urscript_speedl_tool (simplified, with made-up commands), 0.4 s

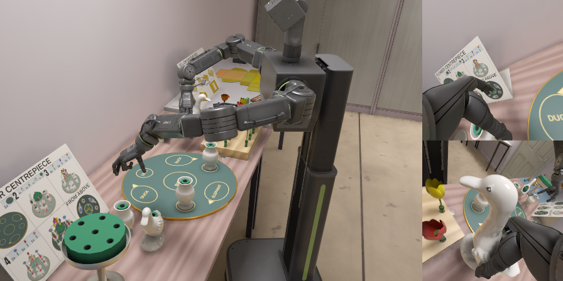R -75 731 1582, 5 98 21, -1 21 -98, 63, tips 12 0 105, 18 73 105, 4 77 105, -11 77 102, -23 71 92. L -261 727 1102, -1 100 0, 99 1 16, 80, tips 12 7 104, 20 -85 106, 5 -86 105, -8 -34 56, -17 -33 50. Base. Camera 864, 1 48 88, 100 -3 0

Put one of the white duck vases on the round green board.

right: speedl(in_tool([-0.080, 0.204, 0.034, 0.02, -0.06, -0.29]), a=5)
right: rq_move(103)
right: set_thumb([0.000, 0.000, 0.000])
right: set_index([0.000, 0.000, 0.000])
right: set_middle([0.000, 0.000, 0.000])
right: set_ring([0.000, 0.000, 0.000])
right: set_little([0.000, 0.000, 0.000])
left: speedl(in_tool([-0.001, -0.001, 0.001, 0.00, 0.00, 0.00]), a=5)
left: rq_move(0)
left: set_thumb([0.000, 0.000, 0.000])
left: set_index([0.000, 0.000, 0.000])
left: set_middle([0.000, 0.000, 0.000])
left: set_ring([0.000, 0.000, 0.000])
left: set_little([0.000, 0.000, 0.000])
set_base([0.000, 0.000, 0.000])
